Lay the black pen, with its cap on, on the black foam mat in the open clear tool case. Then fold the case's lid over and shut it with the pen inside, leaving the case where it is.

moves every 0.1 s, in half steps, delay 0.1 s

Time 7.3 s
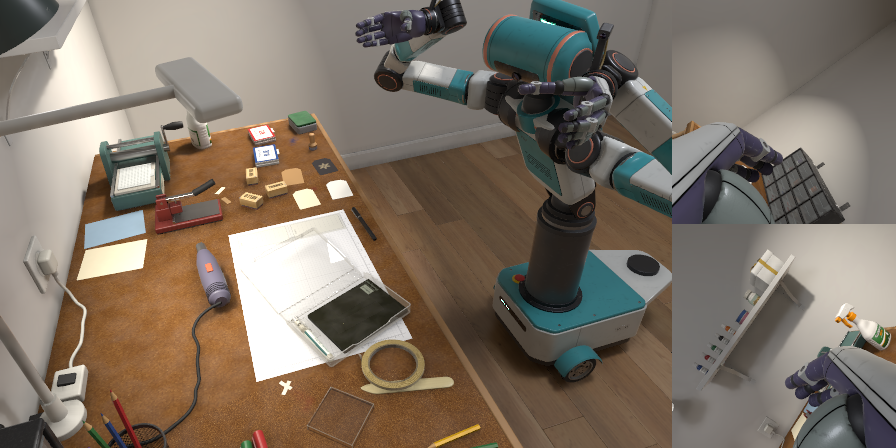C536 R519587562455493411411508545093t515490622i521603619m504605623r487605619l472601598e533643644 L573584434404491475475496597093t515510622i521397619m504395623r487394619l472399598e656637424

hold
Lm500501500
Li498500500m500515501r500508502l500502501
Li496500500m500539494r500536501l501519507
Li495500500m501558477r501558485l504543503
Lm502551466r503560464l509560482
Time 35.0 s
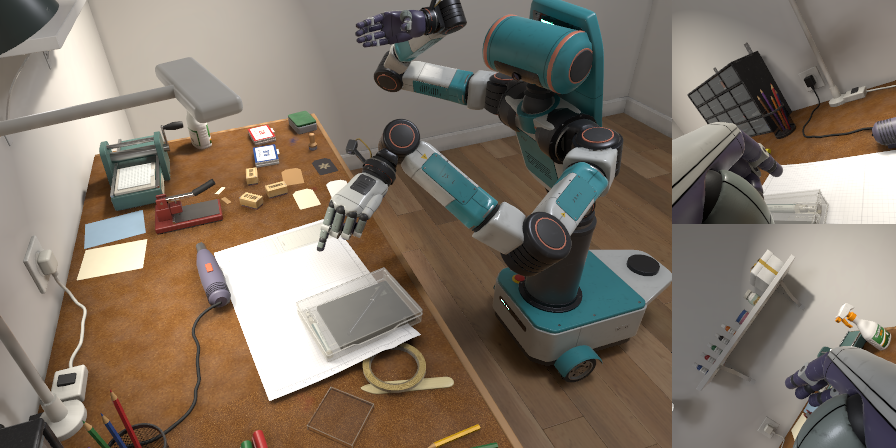C536 R519587562455493411411508545093t515490622i521603619m504605623r487605619l472601598e533643644 L486649442464591481542534584044t515496621i515410621m506464587r492468578l482467570e578656441

L486516505512468505500t500497498i500502499
L484518505512466503500t500496502i500506499m500501498r500501498l501501499
L484516503512466503500t500501501i500501497m500500499r500501500l500500501
L486516505512468505500t500500498i500499499l500500501
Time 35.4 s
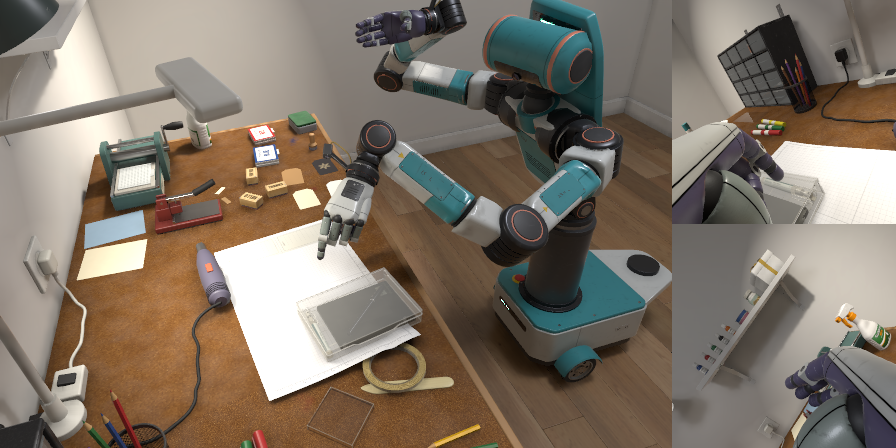C536 R519587562455493411411508545093t515490622i521603619m504605623r487605619l472601598e533643644 L482653443467592481518526595038t515492621i515415619m506464586r492469577l482468570e570656449

L486518505512468505500t500497500i500501501r500500499l501500500
L484518505512466505500t500501499i500499499m500499501r499500500l501500500
L484516503512466505500t500500501i500501500
L486518503510468504500t500496501i500504500m500501498r500501497l501500499
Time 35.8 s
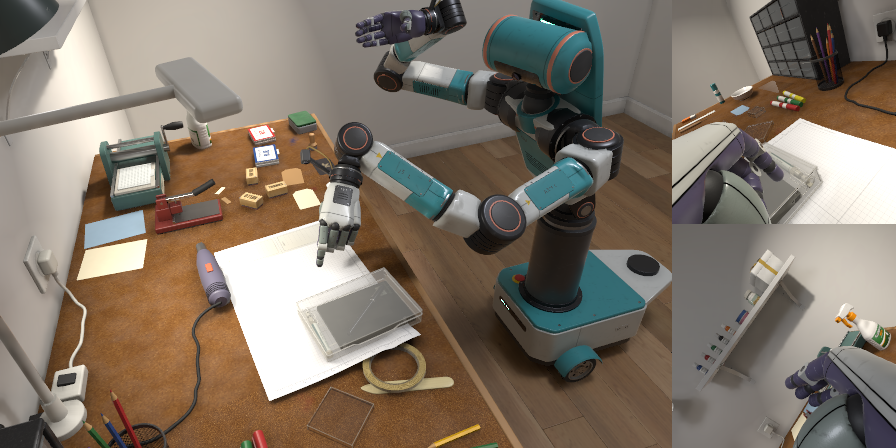C536 R519587562455493411411508545093t515490622i521603619m504605623r487605619l472601598e533643644 L479658444468593482492516598040t515493620i515413619m506463587r491469578l482468570e563655458

L486520503510470504500t500494500i500506500m500502496r501501496l501501496
L490526502510474502500t500495500m500502496l502501496
L494534498508480502500m500502496r500501496l502501496
L498544494504488502500m500502496r500501496l501500496e500516502
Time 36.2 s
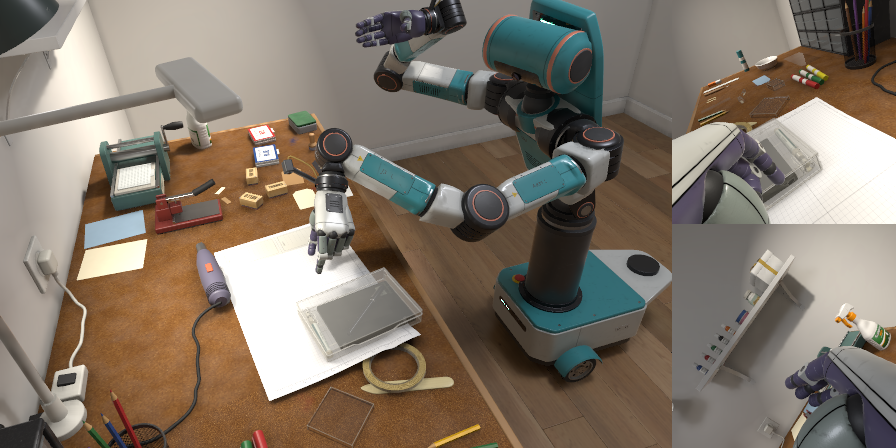C536 R519587562455493411411508545093t515490622i521603619m504605623r487605619l472601598e533643644 L476664444470594482472509596030t515487621i515419619m506466582r492470574l483469566e559655465

L502548492m501501496r500501496l501500497e508524490
L506538490m501501496r500501496l501500497e511524486
L506522490500500500500m500501496r500501496l501500497
L504514494m500501496r500501496
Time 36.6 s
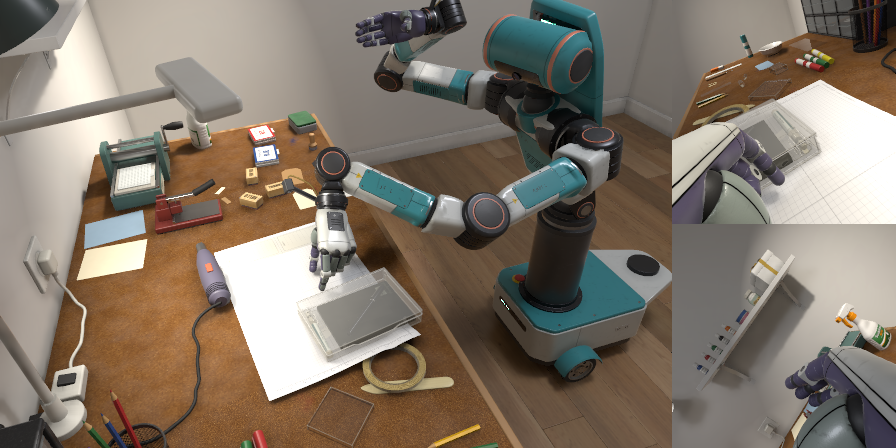C536 R519587562455493411411508545093t515490622i521603619m504605623r487605619l472601598e533643644 L477672442470594482470509595029t515487621i515419619m507467577r492471570l484470561e560660463

L502510496m500500496r500500496l500500498
hold
Lm500500498r500500497
L500506498r500500497
Lm500500499
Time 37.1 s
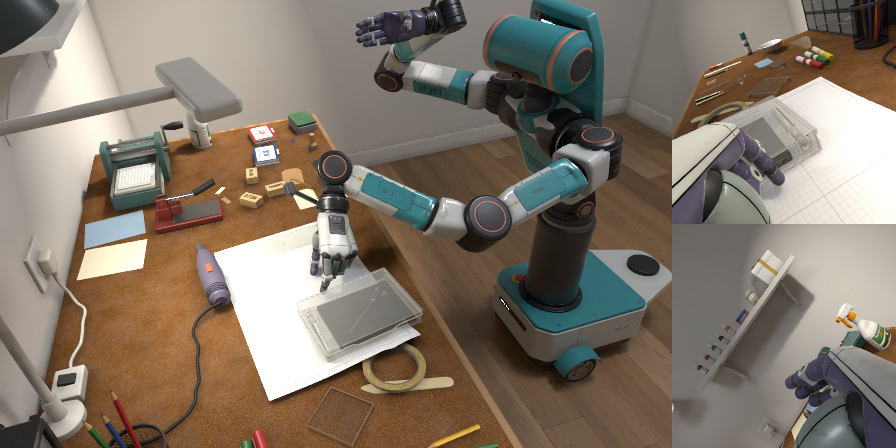C536 R519587562455493411411508545093t515490622i521603619m504605623r487605619l472601598e533643644 L477673442469594483470508595028t516487621i515419619m507467573r492471566l483470558e561660462

Lr499499499
L500506500500502500500t497502501i500498502m500499503r499499502l500500502
L500506502500504500500t499506501i500493503m500498509r499500503l500500505
L500504504498506498500t499512501i500488502m499498512r500498509l499499510
L500504506498506498500t499511501i500492501m499497511r500498506
L498506508500506498500t498516501i500493500r500498505
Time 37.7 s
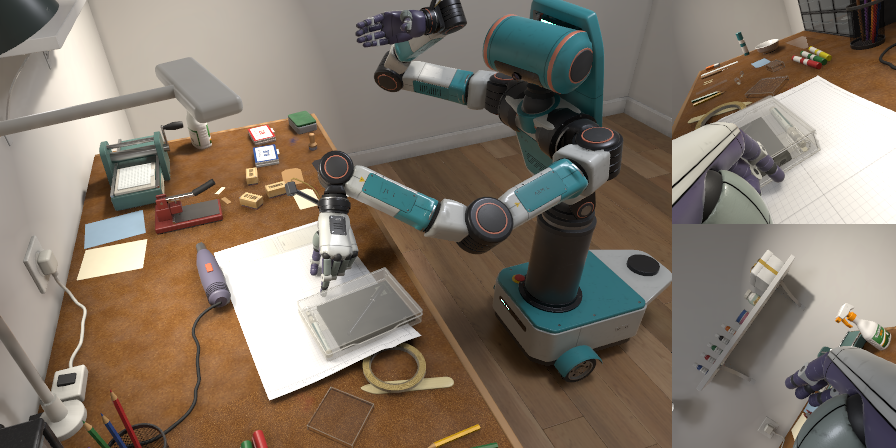C536 R519587562455493411411508545093t515490622i521603619m504605623r487605619l472601598e533643644 L477673442468593483473508596036t517489621i515410621m506466583r492470573l482469565e561661461

L498506508500506498500t497512500i500499500r499499503
L498506510t496516500i500497500l501499502
L500506510498504498500t496511499i500501500r500500502l501499502
L500506510498506498500t496513499i500498500
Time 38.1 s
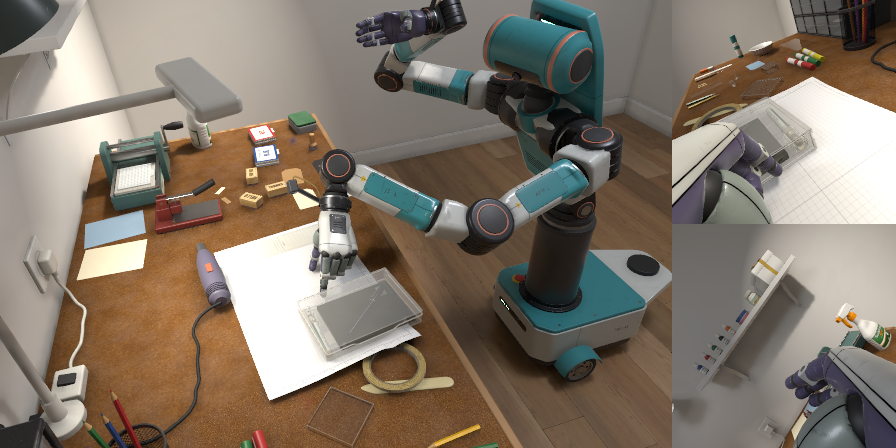C536 R519586562455493411411508545093t515490622i521603619m504605623r487605619l472601598e533643644 L477673443468594485476508597049t518499622i515406621m506464587r491469577l482468569e562661461

L498508508t495509498i500499500
L498508508500504500500t494512498i500496499
L500506508t494514497i501494498
L500498506498504498500t494515497i500492498
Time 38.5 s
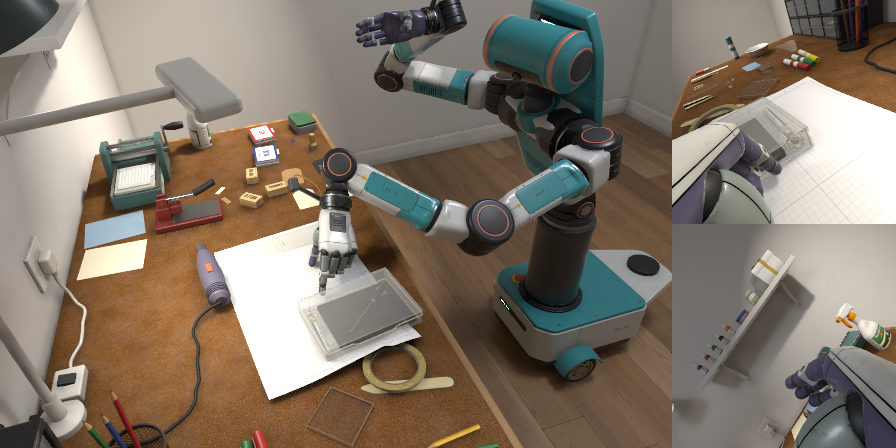C536 R519587562455493411411508545093t515490622i521603619m504605623r487605619l472601598e533643644 L477673445467593486479507597059t516507622i515404621m506464587r492469578l482468570e562662461

L498488506
L496464510t498502500i500497499
L499442512498502500500t502493502
L515432515494512502500t503491503e511456476
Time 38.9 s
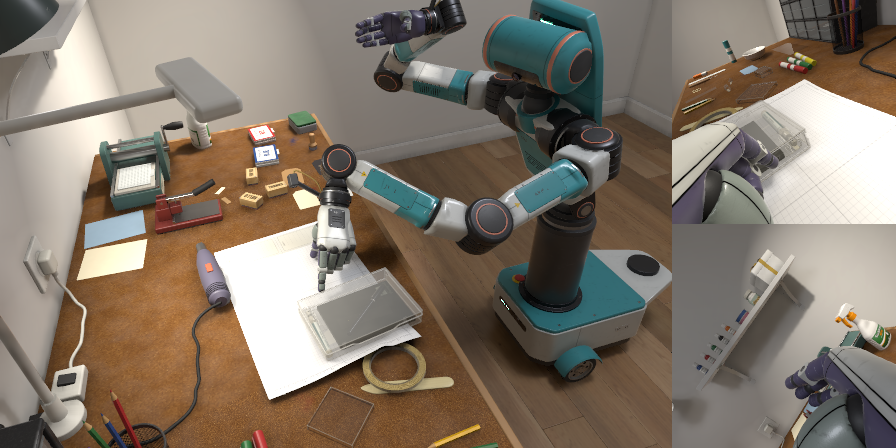C536 R519587562455493411411508545093t515490622i521603619m504605623r487605619l472601598e533643644 L476668447468594486481508598074t511519620i515397619m506464587r492469578l482468570e560658462

L535434516490524502500t503493502e537452442
L545438514490528502500e545456436
L545440516490530502500e543466446
L543438516488530501500e540474456
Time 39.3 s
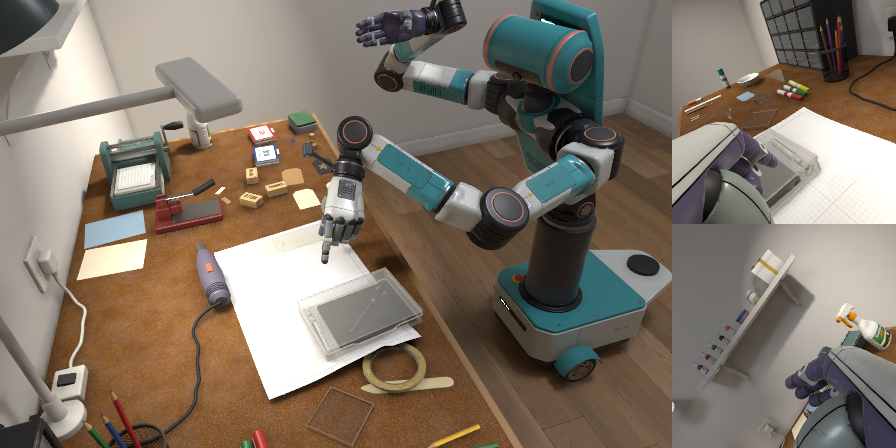C536 R519587562455493411411508545093t515490622i521603619m504605623r487605619l472601598e533643644 L483653450464592485497516599065t514510622i515397619m506464587r492469578l482468570e569649450

L541440516488528501500e534478466
L526462511494518500500
L508490502
hold
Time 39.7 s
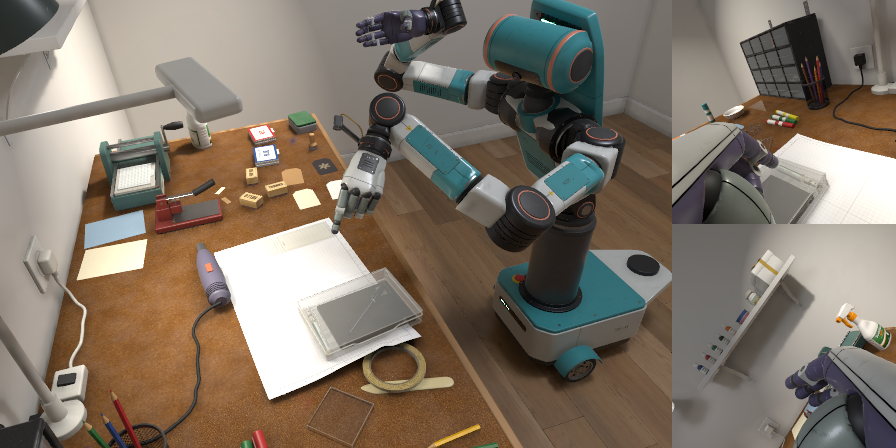C536 R519587562455493411411508545093t515490622i521603619m504605623r487605619l472601598e533643644 L490643452460591485514522597065t514510622i515397619m506464587r492469578l482468570e574646445

hold
hold
hold
hold
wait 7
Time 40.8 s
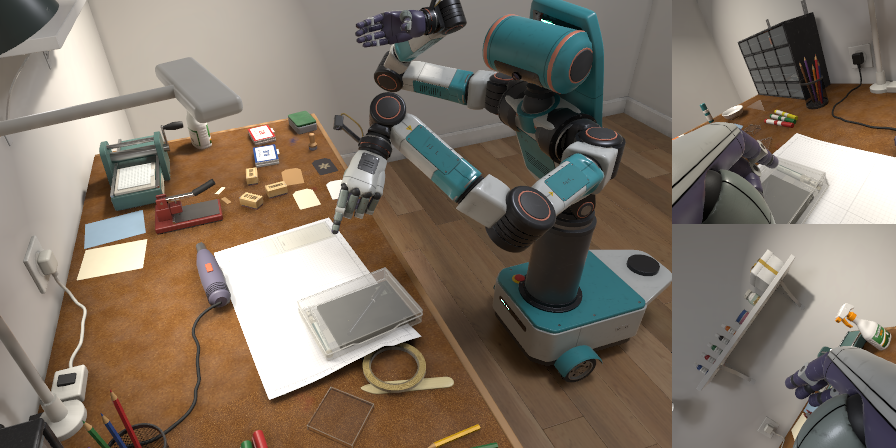C536 R519587562455493411411508545093t515490622i521603619m504605623r487605619l472601598e533643644 L490644452461591485514522597065t514510622i515397619m506464587r492469578l482468570e574646445

hold
L502498500
hold
hold
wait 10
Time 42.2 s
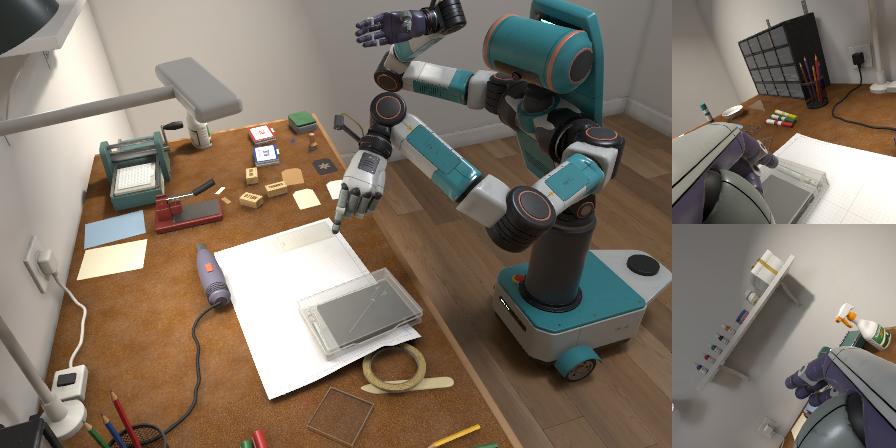C536 R519587562455493411411508545093t515490622i521603619m504605623r487605619l472601598e533643644 L490644452461591485514522597065t514510622i515397619m506464587r492469578l482468570e574646445

hold
hold
hold
hold
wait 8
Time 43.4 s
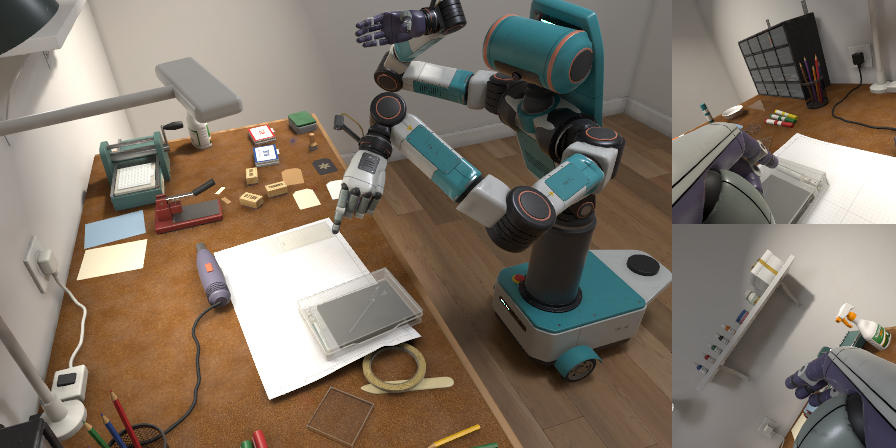C536 R519587562455493411411508545093t515490622i521603619m504605623r487605619l472601598e533643644 L490644452461591485514522597065t514510622i515397619m506464587r492469578l482468570e574646445

hold
hold
hold
hold
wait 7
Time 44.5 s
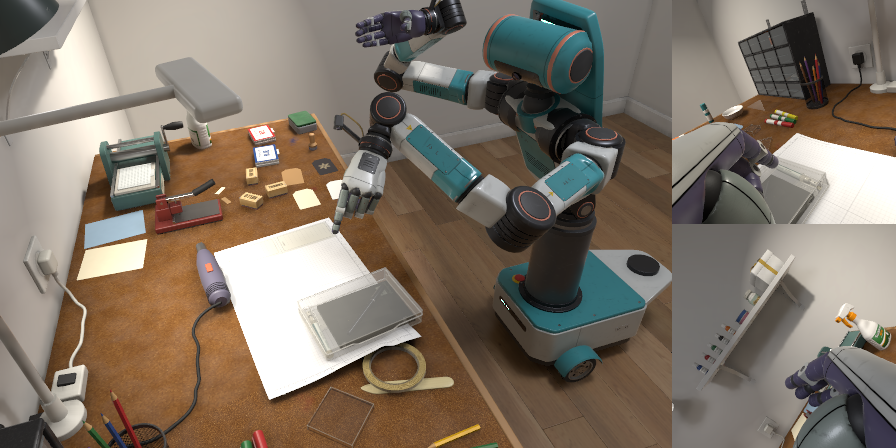C536 R519587562455493411411508545093t515490622i521603619m504605623r487605619l472601598e533643644 L490644452461591485514522597065t514510622i515397619m506464587r492469578l482468570e574646445

hold
hold
hold
hold
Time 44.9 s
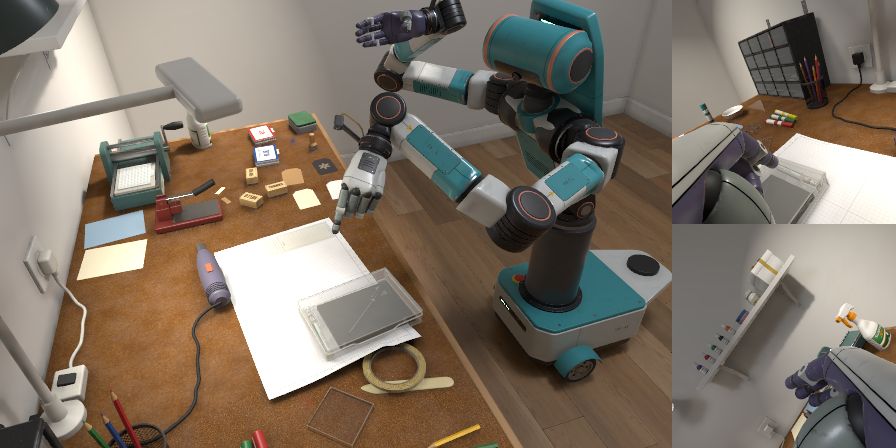C536 R519587562455493411411508545093t515490622i521603619m504605623r487605619l472601598e533643644 L490644452461591485514522597065t514510622i515397619m506464587r492469578l482468570e574646445

hold
hold
hold
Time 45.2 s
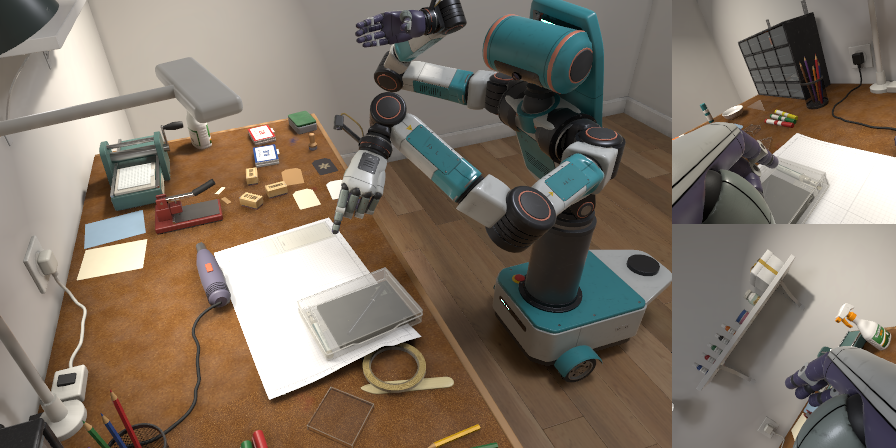C536 R519587562455493411411508545093t515490622i521603619m504605623r487605619l472601598e533643644 L490644452461591485514522597065t514510622i515397619m506464587r492469578l482468570e574646445

hold
hold
hold
hold
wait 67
done
